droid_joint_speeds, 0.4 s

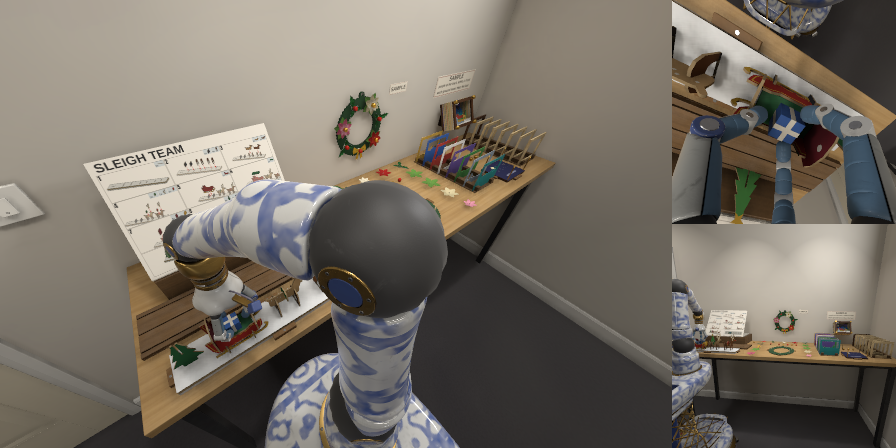R joints -51 -2 -30 124 1 58 -67, 356 121 89, -1 4 -100, 4 100 4, 42, tips 0 -29 147, 25 14 147, -26 14 146. Torso joints 402. Base. Head -38 42. Camera 6 100 613, 59 -46 -67, -61 -79 0

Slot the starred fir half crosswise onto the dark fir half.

[0.00, -0.06, 0.03, -0.11, -0.04, 0.16, 0.05, 0.71, 0.000, 0.000, 0.000, 0.000, 0.000, 0.000, 0.000, 0.000, 0.000, 0.000, 0.000, 0.000, 0.000, 0.00, 0.00]
